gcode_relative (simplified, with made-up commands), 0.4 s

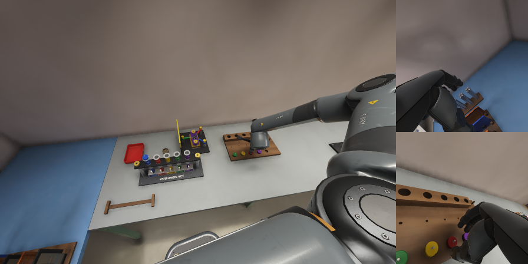R 469 -470 68, 0 -4 -100, 59 -81 3, 40, tips 17 18 124, 26 75 125, 6 75 124, -13 40 66. L 346 602 357, 0 1 -100, -23 -97 -1, 96, tips 17 13 122, 29 -106 123, 6 -107 125, -18 -107 121. Base. Head -17 48. Camera 125 -24 720, 64 -20 -74, -30 -95 0

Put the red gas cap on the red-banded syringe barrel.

T1 G91 G1 X-0.5 Y0.6 Z-8.8 A0.0 B0.0 C0.0 S40.3
